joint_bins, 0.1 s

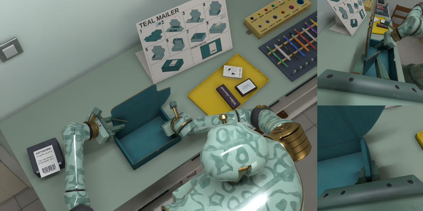R joints 37 25 -67 103 36 -95 98, 470 -99 22, 57 -1 -82, -2 -100 0, 9. L joints 50 32 -43 81 124 -85 -42, 521 97 173, 1 -83 -56, -100 1 -3, 30. Torso joints 384. Base. Camera -100 333 1570, 38 -26 -89, -57 -82 -1

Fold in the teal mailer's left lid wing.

128 128 128 128 128 128 128 15 128 128 128 128 128 128 128 61 128 128 128 128
